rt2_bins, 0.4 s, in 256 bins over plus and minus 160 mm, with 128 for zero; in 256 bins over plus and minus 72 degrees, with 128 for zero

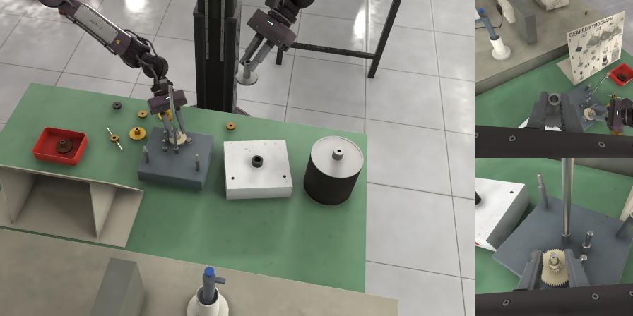R 448 -10 855, 62 45 -64, 58 -82 -1, 30. L 480 201 1209, 62 -45 -64, -59 -81 0, 17. Base. Camera 1376 308 2025, -59 -8 -80, -18 98 4

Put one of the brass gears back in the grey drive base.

0 101 106 148 128 128 128 185 128 128 128 128 128 128 255 128 128 128
